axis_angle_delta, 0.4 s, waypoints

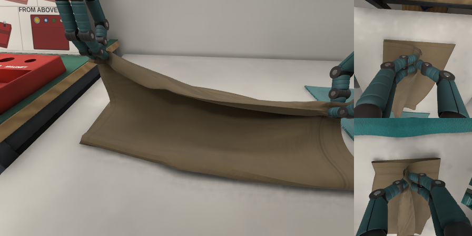R 412 -229 891, -1 1 -100, -100 0 1, 0, tips 0 -16 144, 12 -1 144, -12 -2 145. L 493 193 938, 0 0 -100, 100 1 0, 0, tips 0 13 144, 12 1 145, -12 1 144. Base. Head 6 40. Camera 192 9 1040, 76 8 -64, 10 -99 0

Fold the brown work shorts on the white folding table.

right position: 1.1 -0.1 -1.2; rotation: 0.53 -0.82 -0.21 0.5; thumb: 0.0 2.2 -1.1; index: 0.0 -1.5 -0.9; middle: 0.0 -1.6 -1.0
left position: 2.7 -0.1 -2.6; rotation: -0.97 0.22 -0.15 0.4; thumb: 0.0 -2.1 -1.1; index: 0.0 1.5 -0.9; middle: 0.0 1.5 -0.9
base: -0.1 0.0 0.0
